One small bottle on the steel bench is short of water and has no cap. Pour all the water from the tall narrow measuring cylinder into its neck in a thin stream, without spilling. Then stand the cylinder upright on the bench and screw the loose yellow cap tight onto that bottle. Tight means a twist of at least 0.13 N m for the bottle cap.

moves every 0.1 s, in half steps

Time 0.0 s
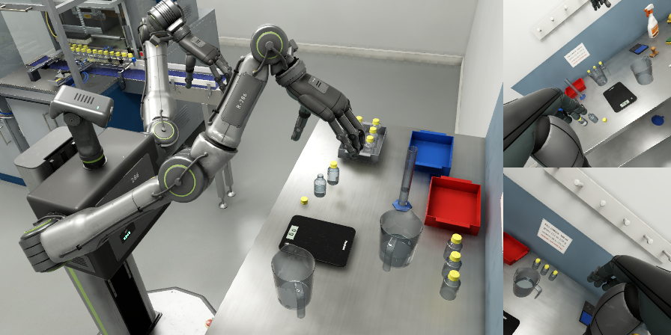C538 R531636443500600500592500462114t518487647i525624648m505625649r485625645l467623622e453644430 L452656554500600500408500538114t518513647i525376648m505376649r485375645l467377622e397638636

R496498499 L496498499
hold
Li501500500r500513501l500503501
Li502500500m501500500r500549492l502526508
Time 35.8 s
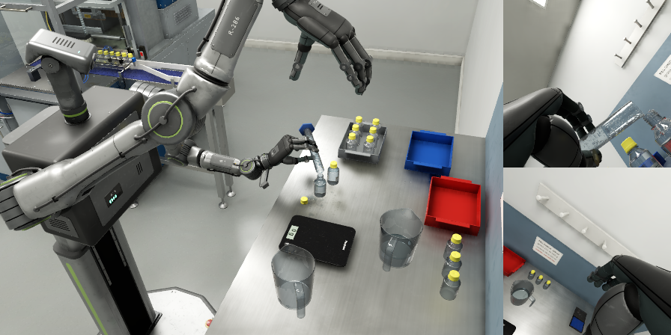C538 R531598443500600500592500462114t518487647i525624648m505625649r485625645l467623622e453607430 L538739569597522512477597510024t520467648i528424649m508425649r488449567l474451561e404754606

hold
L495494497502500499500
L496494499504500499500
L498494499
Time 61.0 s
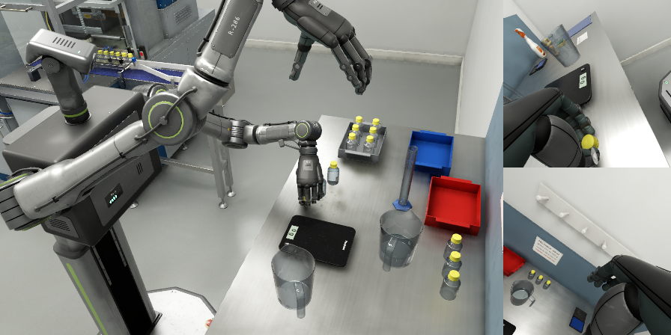C538 R531598443500600500592500462114t518487647i525624648m505625649r485625645l467623622e453607430 L526764535500600500508500600018t518463648i525427649m504427649r485432645l467430630e464734601

hold
hold
hold
hold
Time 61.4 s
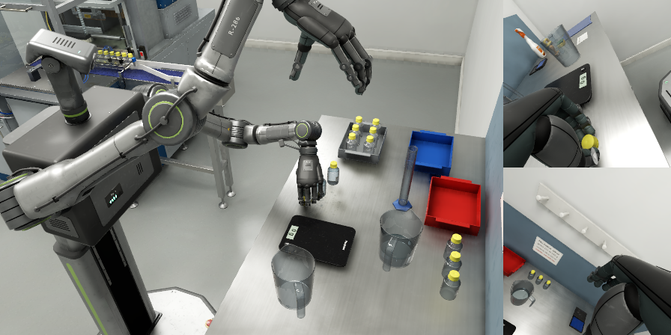C538 R531598443500600500592500462114t518487647i525624648m505625649r485625645l467623622e453607430 L526764535500600500508500600018t518463648i525427649m504427649r485432645l467430630e464734601

hold
hold
hold
L498490499
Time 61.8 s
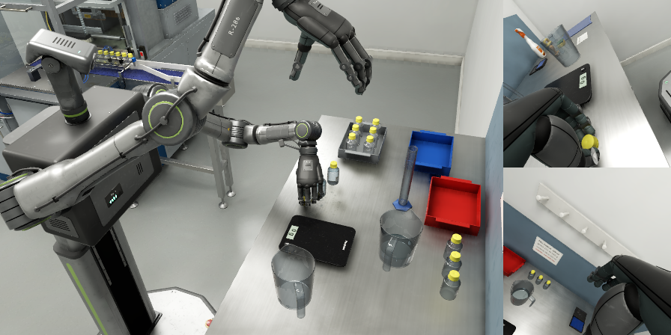C538 R531598443500600500592500462114t518487647i525624648m505625649r485625645l467623622e453607430 L526764535500600500508500600018t518463648i525427649m504427649r485432645l467430630e464734601

L498480499
L498458499500496500500
L498434499499492498500
L498406501499482498500
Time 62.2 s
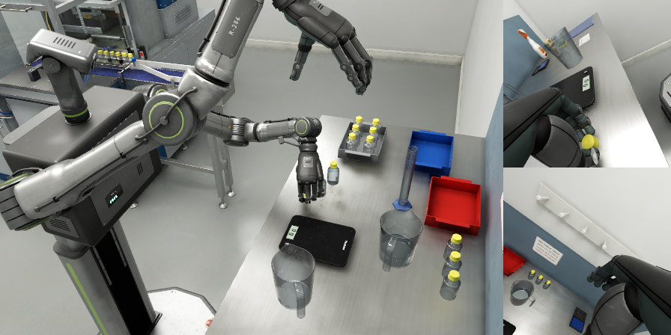C538 R531598443500600500592500462114t518487647i525624648m505625649r485625645l467623622e453607430 L526759535500600500506500600018t518463648i525427649m504427649r485432645l467430630e466732603

L501390502501474498500
L503392503502462499500
L508404506500450500500
L515428510500438500500
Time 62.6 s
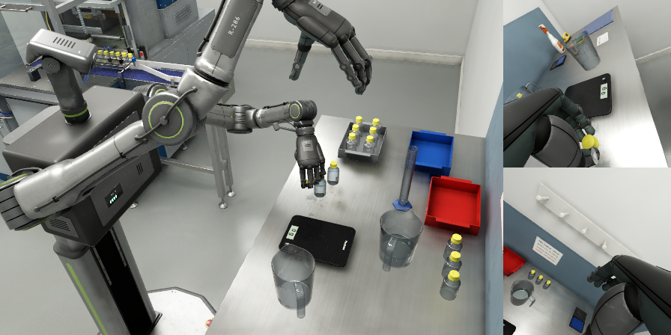C538 R531598443500600500592500462114t518487647i525624648m505625649r485625645l467623622e453607430 L527742535500600501487499599018t518463648i525427649m504427649r485432645l467430630e469722611

L522450513500430500500
L525466516500426500500
L529476515500424500500
L530482517499422498500
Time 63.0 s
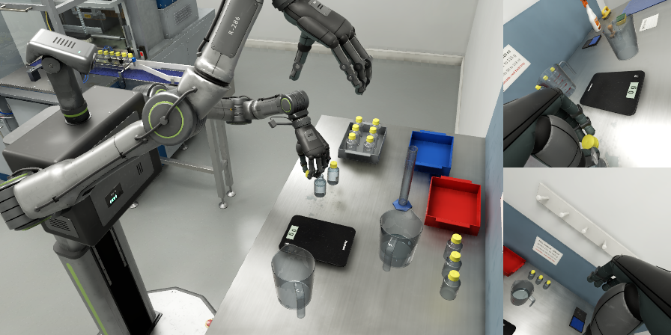C538 R531598443500600500592500462114t518487647i525624648m505625649r485625645l467623622e453607430 L532735538500600501449499586018t518463648i525427649m504427649r485432645l467430630e468716616

L531488516499420498500
L532496518499420498500
L532500518499422498500
L531504516499426498500
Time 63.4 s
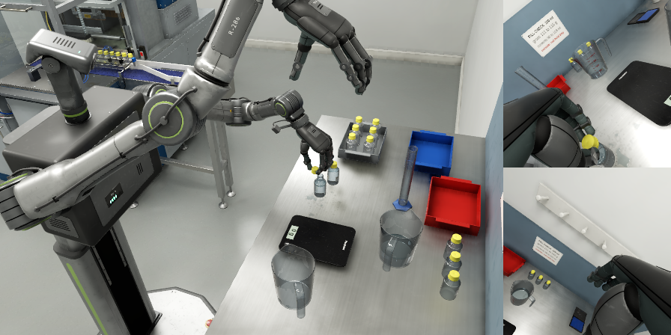C538 R531598443500600500592500462114t518487647i525624648m505625649r485625645l467623622e453607430 L537735541500600500416499555018t518463648i525427649m504427649r485432645l467430630e468719614

L527504513499434498500
L519502509502450499500
L512500507502464499500
hold
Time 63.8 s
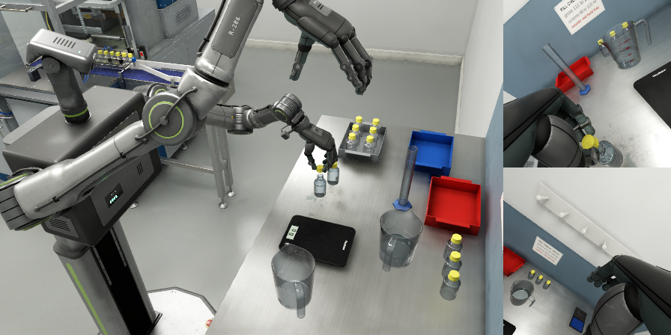C538 R531598443500600500592500462114t518487647i525624648m505625649r485625645l467623622e453607430 L542735543500600500403500525018t518463648i525427649m504427649r485432645l467430630e470724608

hold
hold
hold
hold
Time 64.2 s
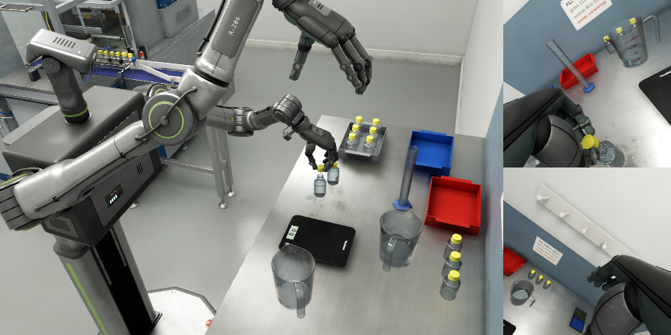C538 R531598443500600500592500462114t518487647i525624648m505625649r485625645l467623622e453607430 L542735543500600500402500522018t518463648i525427649m504427649r485432645l467430630e470724607

hold
hold
hold
hold
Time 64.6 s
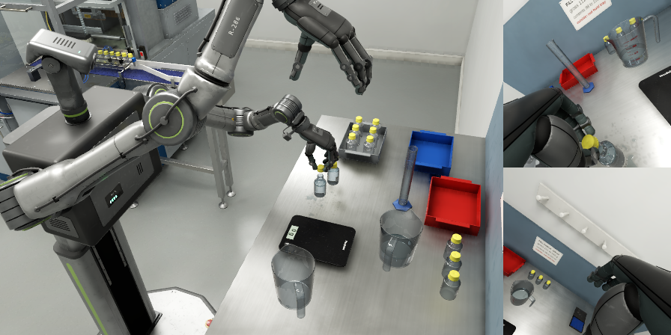C538 R531598443500600500592500462114t518487647i525624648m505625649r485625645l467623622e453607430 L542735543500600501402500522018t518463648i525427649m504427649r485432645l467430630e470724607

hold
hold
hold
hold
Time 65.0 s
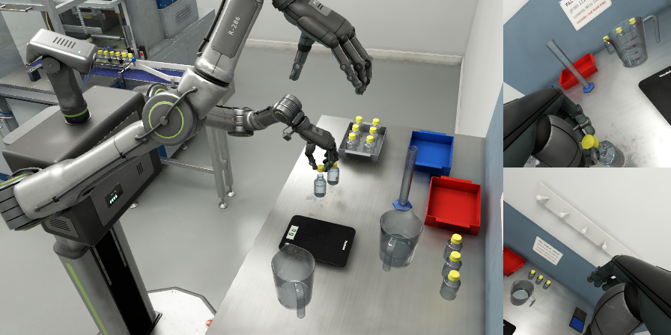C538 R531598443500600500592500462114t518487647i525624648m505625649r485625645l467623622e453607430 L542735543500600501402500522018t518463648i525427649m504427649r485432645l467430630e470724607

hold
hold
hold
hold
